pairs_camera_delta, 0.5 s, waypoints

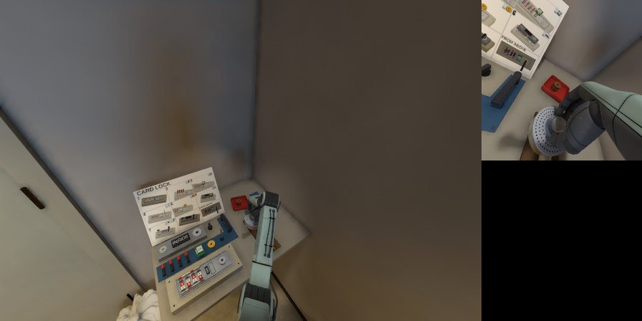R 74 303 900, 1 84 54, -26 -52 82, 38, tips 19 27 149, 31 84 150, 8 84 150, -13 49 79. Base. Camera 1711, 0 -84 -54

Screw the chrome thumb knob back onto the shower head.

rotation rx=-0.4 ry=-37.5 rz=-23.5 grip=-1 thumb thumb_x=+0 thumb_y=-1 thumb_z=+0 index index_x=+0 index_y=+0 index_z=+0 middle middle_x=+0 middle_y=+1 middle_z=+0 ring ring_x=+0 ring_y=+0 ring_z=-1 | base forward=+0 left=+0 turn_left=+0.0
